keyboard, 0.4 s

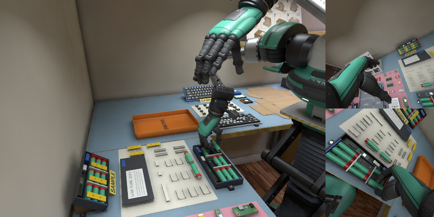R 199 485 709, 40 90 17, -89 43 -16, 13, tips 15 32 124, 23 60 126, 6 61 125, -10 43 56, -22 41 52. L 126 122 458, 0 100 0, 90 0 44, 96, tips 15 12 123, 21 -106 124, 4 -106 125, -13 -107 122, -28 -104 102. Base. Camera 531, -1 41 91, 100 3 0

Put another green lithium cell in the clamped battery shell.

R> a1 f3 w1 k1 e1 x13
